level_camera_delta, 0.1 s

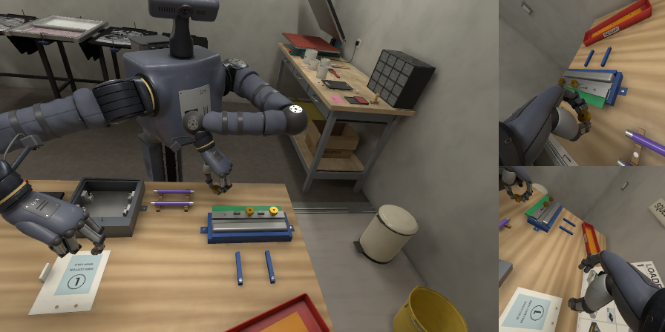R -282 470 295, 0 100 0, 100 -1 -8, 62, tips 15 8 125, 24 86 125, 6 86 125, -10 40 66, -22 39 60. L -36 583 609, 0 100 0, -85 0 53, 20, tips 15 -30 124, 24 -65 125, 6 -66 125, -10 -41 57, -22 -41 52. Base. Camera 670, 8 61 78, 99 -13 0

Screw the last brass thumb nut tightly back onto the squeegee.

R500500500500500500501t500500500i500500500m500500500r500500500l500500500 L509488483500481500485t500490497i499505499m499506498r499499499l500500500 B500500500
